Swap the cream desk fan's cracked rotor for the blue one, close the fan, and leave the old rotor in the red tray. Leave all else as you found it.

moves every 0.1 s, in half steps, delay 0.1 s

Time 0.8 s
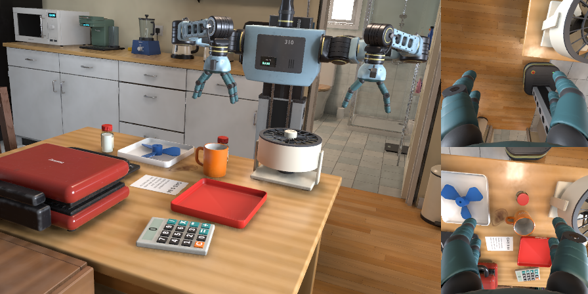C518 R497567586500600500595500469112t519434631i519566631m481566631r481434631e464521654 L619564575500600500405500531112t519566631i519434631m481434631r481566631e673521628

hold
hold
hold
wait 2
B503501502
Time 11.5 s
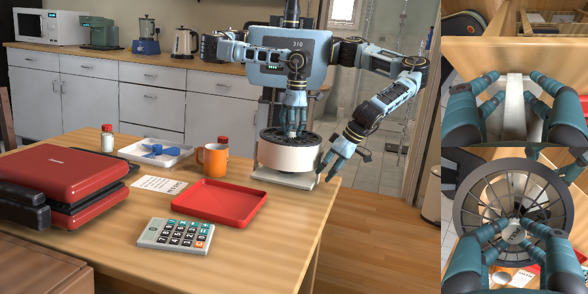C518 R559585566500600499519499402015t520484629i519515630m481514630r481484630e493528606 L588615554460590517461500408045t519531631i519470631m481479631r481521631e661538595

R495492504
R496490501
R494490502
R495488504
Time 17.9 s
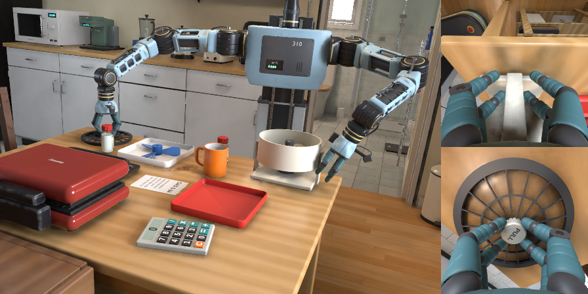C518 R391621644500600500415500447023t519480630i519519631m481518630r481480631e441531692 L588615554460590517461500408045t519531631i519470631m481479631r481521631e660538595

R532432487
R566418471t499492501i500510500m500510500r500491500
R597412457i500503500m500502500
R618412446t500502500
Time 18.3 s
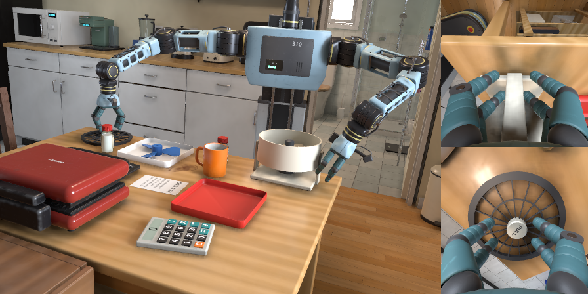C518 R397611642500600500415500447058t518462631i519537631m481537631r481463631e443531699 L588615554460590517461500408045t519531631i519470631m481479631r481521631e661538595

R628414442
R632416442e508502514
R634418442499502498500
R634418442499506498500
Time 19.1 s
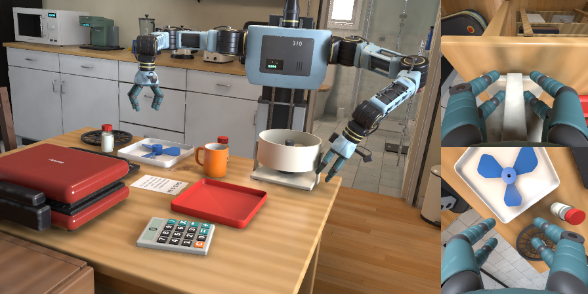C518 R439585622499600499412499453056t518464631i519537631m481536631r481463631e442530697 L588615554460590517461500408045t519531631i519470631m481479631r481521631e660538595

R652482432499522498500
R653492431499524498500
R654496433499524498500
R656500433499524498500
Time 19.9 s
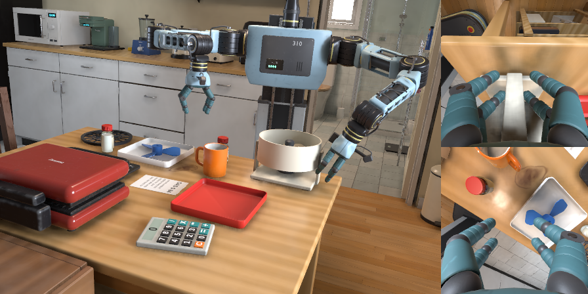C518 R487582599499600500403499477056t518464631i519537631m481536631r481463631e440526656 L588615554460590517461500408045t519531631i519470631m481479631r481521631e660538595

R655500431499522498500
R656500433499524498500
R656500433499524498500e601490360
R656500433499524498500
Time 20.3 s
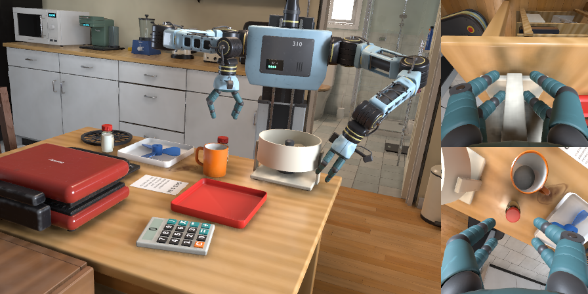C518 R511582588499600500401499490056t518464631i519537631m481536631r481463631e453525631 L588615554460590517461500408045t519531631i519470631m481479631r481521631e661538595

R656498433499522498500
R656498433497522497500
R654500433497522497500
R651500435497518497500e642500430
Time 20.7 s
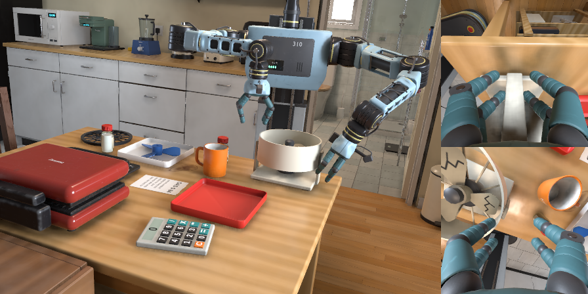C518 R536582576499600501400499503056t518464631i519537631m481536631r481463631e473524613 L588615554460590517461500408045t519531631i519470631m481479631r481521631e661538595

R633506444499514498500
R604518458497510499500
R567522475
R536518488497504497500
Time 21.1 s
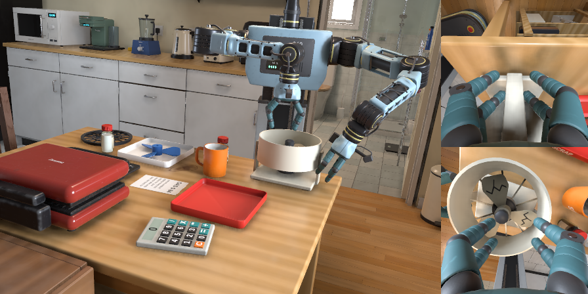C518 R556583567499600501401499510056t518464631i519537631m481536631r481463631e492525606 L588615554460590517461500408045t519531631i519470631m481479631r481521631e660538595

hold
hold
hold
hold
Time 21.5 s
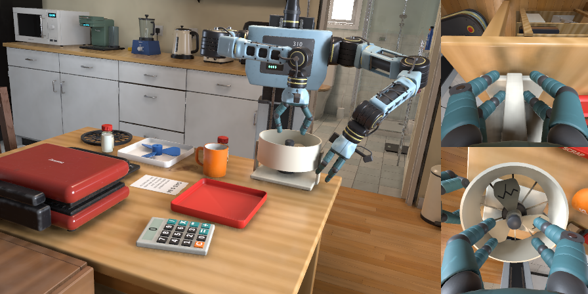C518 R559585566500600500401500512056t518464631i519537631m481536631r481463631e494526606 L588615554460590517461500408045t519531631i519470631m481479631r481521631e661538595

R496514501500500500500t500505500i500495500m500495500r500505500
R496528501
R494538502t500505500i500495500m500495500r500505500
R494538502t500505500i500495500m500495500r500505500
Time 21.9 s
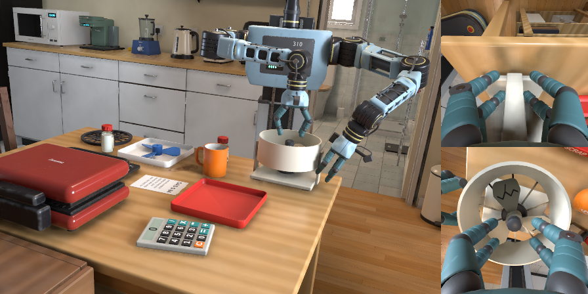C518 R559589566500600500401500512047t518469631i519532631m481532631r481468631e494528606 L588615554460590517461500408045t519531631i519470631m481479631r481521631e661538595

R494532502t500505500i500495500m500495500r500505500
R496528501t500505500i500495500m500495500r500505500
R498522501t500505500i500495500m500496500r500505500
R498514501t500505500i500495500m500495500r500505500
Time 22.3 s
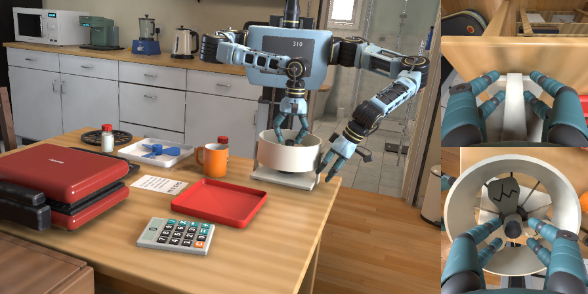C518 R558594566500600500401500512036t518475631i519527631m481527631r481473631e493530606 L588615554460590517461500408045t519531631i519470631m481479631r481521631e661538595

R498508501t500505500i500495500m500496500r500505500
Rt500504500i500495500m500496500r500505500
Rt500504500i500495500m500496500r500505500
Rt500504500i500495500m500496500r500505500
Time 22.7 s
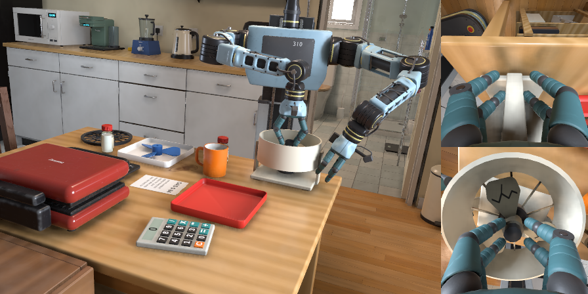C518 R558595566500600500401500512025t518480631i519521631m481522631r481479631e493531606 L588615554460590517461500408045t519531631i519470631m481479631r481521631e661538595

Rt500504500i500495500m500496500r500505500
Rt500504500i500495500m500496500r500505500
R499498503500498500500t500504500i500495500m500496500r500505500
Rt500504500i500495500m500496500r500501500
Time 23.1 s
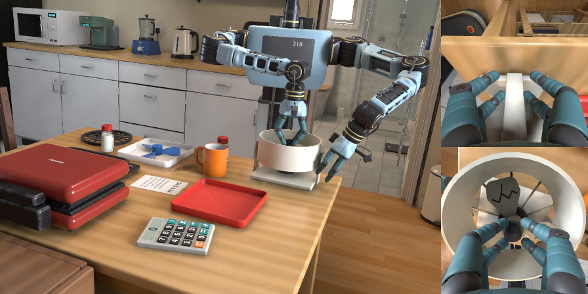C518 R558595566500600500401500512014t518485631i519516631m481518631r481483631e494531606 L588615554460590517461500408045t519531631i519470631m481479631r481521631e661538595

R499500503500494500500t500504500i500495500m500496500
R498500501500490500500t500504500i500495500m500496500r500499499
R498500501500480500500t500505500i500495500m500496500
R499498503500468500500t500505500i500495500m500502500
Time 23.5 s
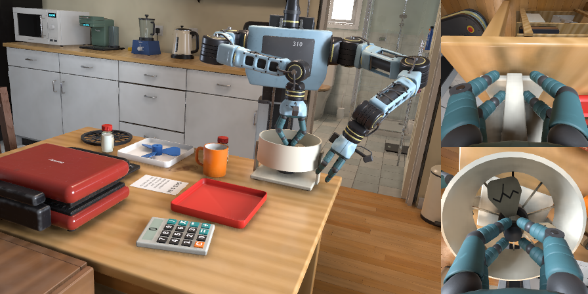C518 R559595566500600500400500506004t518490631i519510631m481513631r481482631e494531606 L588615554460590517461500408045t519531631i519470631m481479631r481521631e661538595

R497498503500448500500t500505500i500495500e498494501
R497500503500428500500t500501500i500499500m500499500r500501500
R497500503500398500500t500507496i500490495m500487496r500511496
R499500503500372500500t500513493i500480489m500477491r500522492
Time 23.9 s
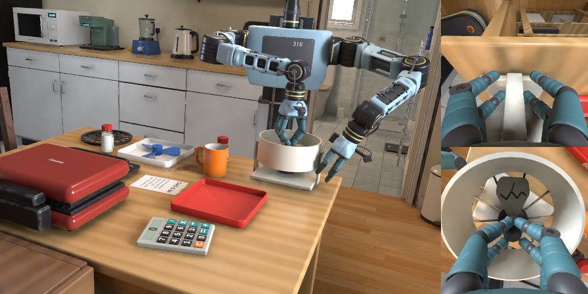C518 R558595566500600500404500471000t519494631i519507631m481511630r481483631e494530606 L588615554460590517461500408045t519531631i519470631m481479631r481521631e661538595

R499498503500356500500t499518490i500473483m500473485r500529486e502496499
R499498503500348500500t499516491m500478487r500526487
R500496504500346500500
R500496504500344500500i500473483
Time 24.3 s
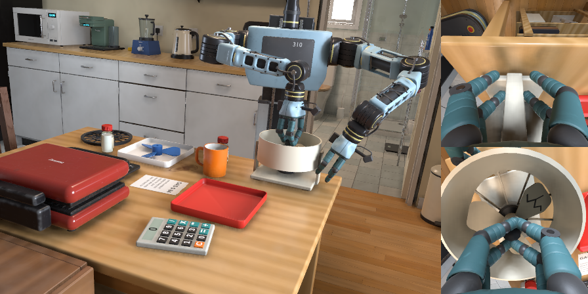C518 R558595565500600499456499410000t521502626i519507631m481500626r481490629e494530606 L588615554460590517461500408045t519531631i519470631m481479631r481521631e661538595

R500498506500344500500t498509495e502500499
R499500507501344502500
R497504508501344502500i500470481
R496504506501344502500e504500499
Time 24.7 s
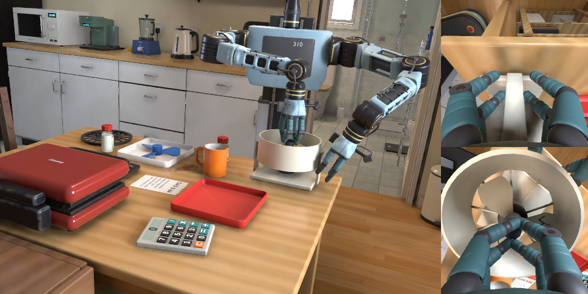C518 R559594566500600499540499408000t521502626i519510632m481500626r481490629e494530606 L588615554460590517461500408045t519531631i519470631m481479631r481521631e661538595

R493504503501344502500
R493506503501344502500
R494506500501344502500
R494506500501344502500m500485491e504500499
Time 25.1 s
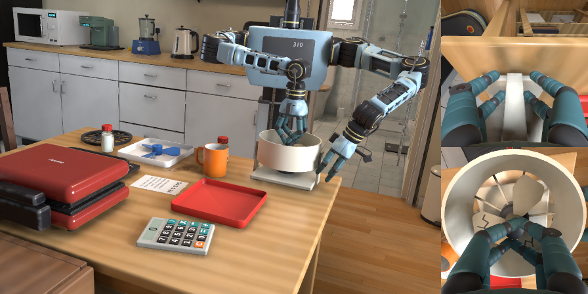C518 R559594566501600499596499472000t520503626i519511632m481500626r481490629e493531606 L588615554460590517461500408045t519531631i519470631m481479631r481521631e661538595

R494504500501344502500
R494504500501344502500
R494504500501344502500r500523487e501502502
R494504502498344501500i500467480
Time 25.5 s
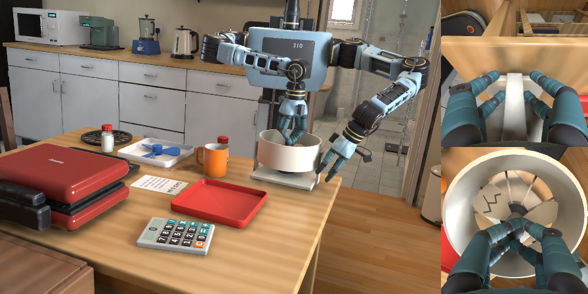C518 R559594566500600500583500555000t520503626i519511632m481499625r481489629e494531606 L588615554460590517461500408045t519531631i519470631m481479631r481521631e661538595

R494504500498344501500
R494506502498344501500e498502501
R494504502500344500500r500525486
R498504505501344502500m500490494
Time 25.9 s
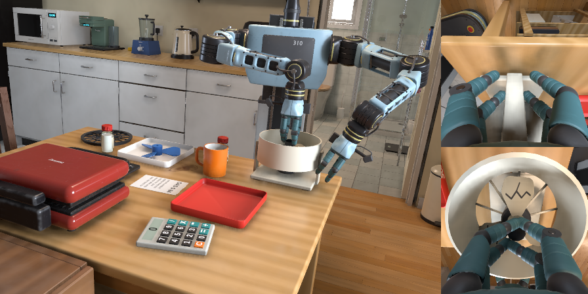C518 R558594565500600499512501599000t520502627i519510632m481494623r481487630e493530606 L588616554460590517461500408045t519531631i519470631m481479631r481521631e660538595

R500504506501344502500m500491495e504498498
R499504507501352502500
R496504506501392502500
R495504504500438500500
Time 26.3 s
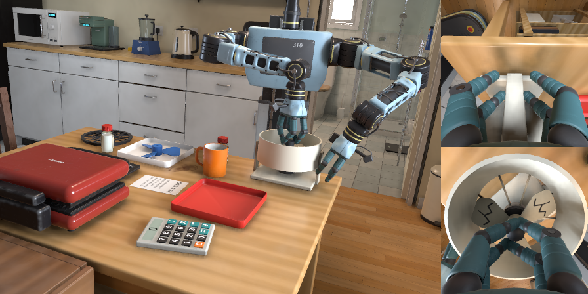C518 R559594566500600500437500577000t520502627i519509632m481494623r481487630e494530606 L588616554460590517461500408045t519531631i519470631m481479631r481521631e661539595

hold
Rt499507496i500472483m500495497r500522488
Rt499501499i500482490m500503502r500513494
Rt499495502i500492496m500512506r500503499
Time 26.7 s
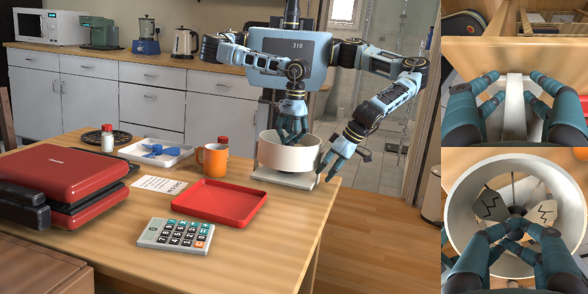C518 R559594566501600499428501570000t520501627i519509632m481495622r481487630e493530606 L588615554460590517461500408045t519531631i519470631m481479631r481521631e661539595

R494504502501502502500t499493502i500495497m500514506r500502499
Rt499488503i500502499m500519507r500498500
R494504502501506502500t499484503i500510500m500524508r500495501
R494504502500508500500t500486502i500512500m500525509r500494501
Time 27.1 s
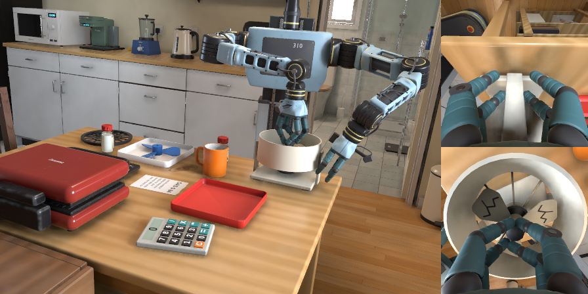C518 R559594566500600500429500570007t519488630i519512631m481497622r481484631e494530606 L588615554460590517461500408045t519531631i519470631m481479631r481521631e661539595

R493504503500520500500i500510500m500527510r500496501
R493506503500540500500t500497500i500504500m500530511
R493508503501572502500m500532510
R493508503501608502500i500499500m500534511r500501500e504500499
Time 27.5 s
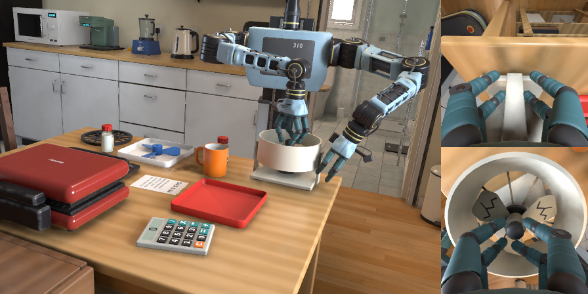C518 R559593566501600500443501582024t519480631i519520632m481504624r481480632e493530606 L588615554460590517461500408045t519531631i519470631m481479631r481521631e661539595

R493510503501638502500t500501500m500536510e504498499
R496506501500654500500m500518505
R500498500500658500500i500499500m500493499
R501498502500658500500m500485497r500501499
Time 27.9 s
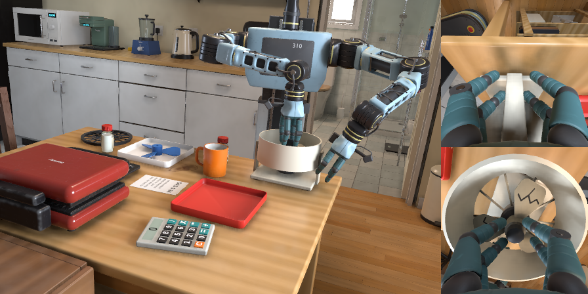C518 R558595566500600500519500598022t519481631i519519632m481532634r481481632e493530606 L588615554460590517461500408045t519531631i519470631m481479631r481521631e661539595

R498498501500660500500e502498499
R499500503500660500500m500493498
R499500503500660500500
R499500503500660500500e502498499
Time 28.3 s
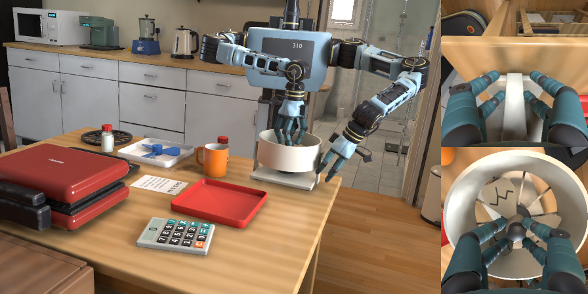C518 R559595566500600500588500547022t519481631i519519631m481520631r481482631e493530606 L588615554460590517461500408045t519531631i519470631m481479631r481521631e661539595

R498498501500660500500
R498498501500660500500
R498500501500660500500e500498500
R499500503499660498500
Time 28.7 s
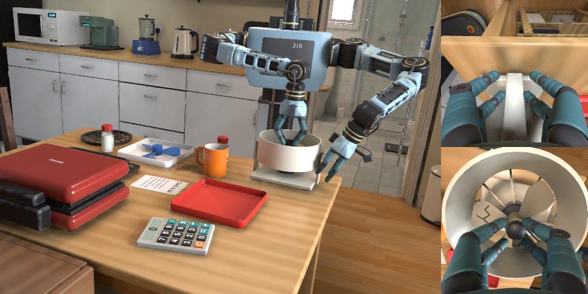C518 R559595566500600500592500460022t519481631i519519631m481519631r481482631e494530606 L588615554460590517461500408045t519531631i519470631m481479631r481521631e661539595

R499500503499660498500
R497498503499660498500e499498498
R497500503500660500500
R496500501500660500500e501496497
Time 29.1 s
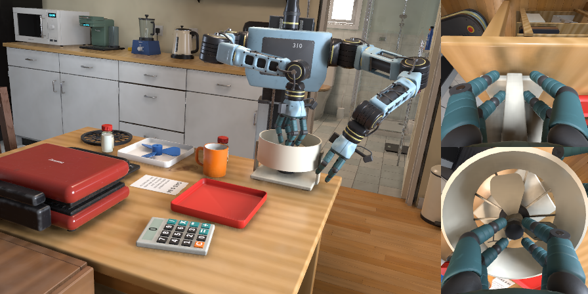C518 R558595566500600500526500403022t519481631i519519631m481519631r481482631e494530606 L588615554460590517461500408045t519531631i519470631m481479631r481521631e661538595

R499500503500660500500
R498498501500660500500e500496500
R499498503499660498500
R499498503499660498500e502494499 Le497500497
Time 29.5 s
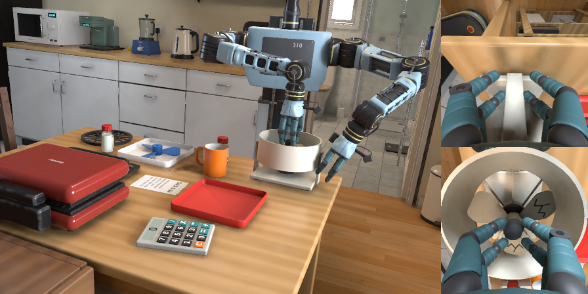C518 R558595566500600500441500419022t519481631i519519631m481519631r481482631e494529606 L588615554460590517461500408045t519531631i519470631m481479631r481521631e661538595

R499500503500660500500
R498498501500660500500
R498498501500634500500
R499500503500586500500e504498499
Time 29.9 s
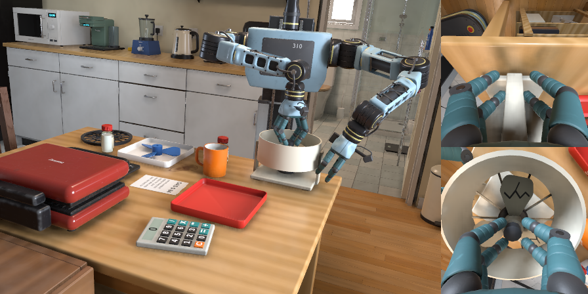C518 R558595566500600500400500494022t519481631i519519631m481519631r481482631e494529606 L588616554460590517461500408045t519531631i519470631m481479631r481521631e661538595

R499500503 Le498508501
hold
hold
hold
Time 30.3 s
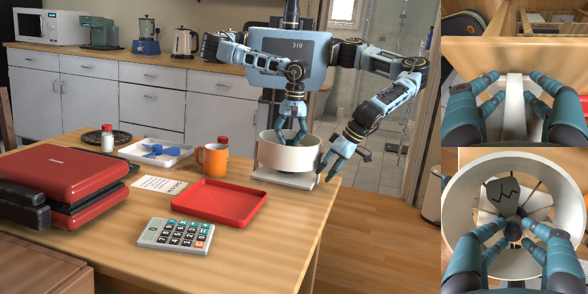C518 R558595566500600500401500511022t519481631i519519631m481519631r481482631e494529606 L588615554460590517461500408045t519531631i519470631m481479631r481521631e661539595

hold
Rt500504500i500494499m500495500r500504500
hold
R498500501500498500500t500504500i500494499r500504500
R498500501500496500500t500504500i500495500m500495500r500499500
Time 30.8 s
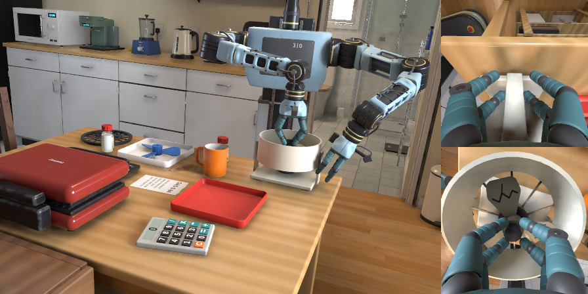C518 R559595566500600500401500511013t519485631i519514631m481515631r481484631e494529606 L588615554460590517461500408045t519531631i519470631m481479631r481521631e661539595

R498500501500492500500t500504500i500496500
R497500503498484501500t500504500i500496500m500495500
R499498503498462501500t500504500i500496500m500495500
R499498503500436500500t500504500i500496500m500501500e502500499
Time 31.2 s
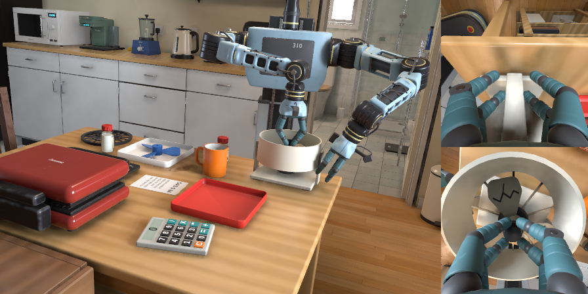C518 R558595566500600500400500502004t519489631i519509631m481511631r481482631e494529606 L588615554460590517461500408045t519531631i519470631m481479631r481521631e661539595

R498498501500400500500t500505500i500496500
R498500501500372500500t500505500i500496500m500502500
R499500503500354500500t499501499i500498499m500496499r500503499e500500500 Le497500497
R498500505500346500500t499503497i500492496m500490496r500509497
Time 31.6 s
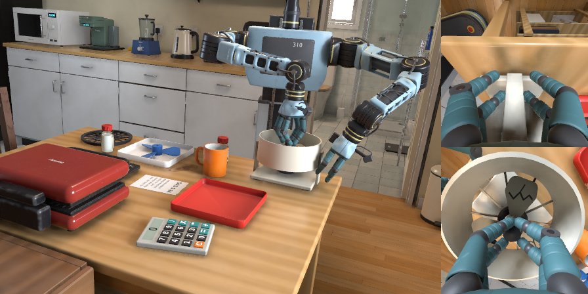C518 R558595566500600499418500443000t519494631i519507632m481511631r481482631e494529606 L588616554460590517461500408045t519531631i519470631m481479631r481521631e661538595

R498500505500342500500t499506496i500486493m500485494r500515495
R499498507500342500500t499508497i500484492m500485493r500517494e499504498
R497496508500342500500t499505498
R497496508501342502500i500483491
